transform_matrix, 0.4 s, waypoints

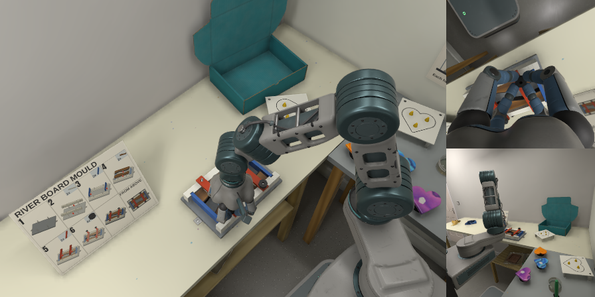R 447 130 88, 0 1 -100, 92 39 0, 18, tips 0 -19 156, 19 0 157, 0 18 157, -18 0 157. Base. Camera 111 435 1049, 43 -35 -83, -65 -76 -1
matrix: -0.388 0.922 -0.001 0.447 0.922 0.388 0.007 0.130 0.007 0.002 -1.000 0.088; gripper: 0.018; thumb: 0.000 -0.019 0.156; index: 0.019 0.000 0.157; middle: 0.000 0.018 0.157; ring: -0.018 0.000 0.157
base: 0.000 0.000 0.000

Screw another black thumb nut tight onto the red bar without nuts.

matrix: -0.711 0.703 0.001 0.448 0.703 0.711 0.000 0.116 -0.001 0.000 -1.000 0.083; gripper: 0.003; thumb: 0.000 -0.008 0.151; index: 0.001 0.000 0.147; middle: 0.000 -0.001 0.146; ring: 0.001 0.000 0.146
